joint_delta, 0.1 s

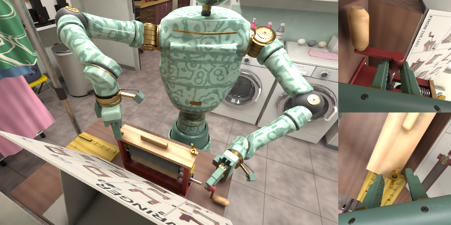R joints 126 47 -123 100 135 -91 143, 490 -267 209, 0 0 -100, 94 35 0, 40. L joints 68 35 -105 93 -55 -43 58, 572 42 78, 76 -64 -5, 5 -2 100, 22. Torso joints 338. Base. Camera 868 -64 619, -77 -8 -64, -11 99 1

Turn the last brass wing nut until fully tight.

R501501500501501499500460 L500500500500500500499478 B500500500
